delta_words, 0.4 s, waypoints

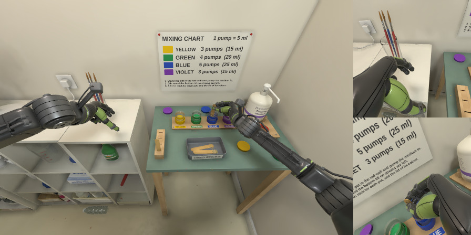R 197 459 565, -70 42 58, 61 -7 79, 0, tips 14 41 124, 23 53 125, 6 53 125, -10 43 55, -22 42 50. L -245 383 393, 40 89 23, 51 0 -86, 80, tips 15 1 124, 24 -94 125, 6 -94 125, -10 -40 66, -21 -39 60. Base. Head 0 43. Camera 577, 0 68 73, 100 0 0

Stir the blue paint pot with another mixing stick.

R right 18 away 9 tipaway 0t501513495i499494498m500493496r500500500l501499501 L right 1 open 1t500500500i500500500m500500500r500500500l500500499 B500500500
